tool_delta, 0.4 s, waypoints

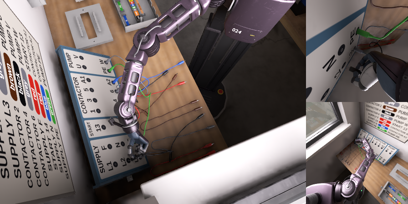R -34 825 62, -11 12 -99, 71 70 0, 1, tips 15 30 91, 15 49 92, 5 38 53, -9 35 47, -18 35 43. Base. Camera 958, 4 94 34, 100 -4 0

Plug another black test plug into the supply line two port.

R505499502500500501499t504524481i506476480m500500500r500500500l500500500 B500500500
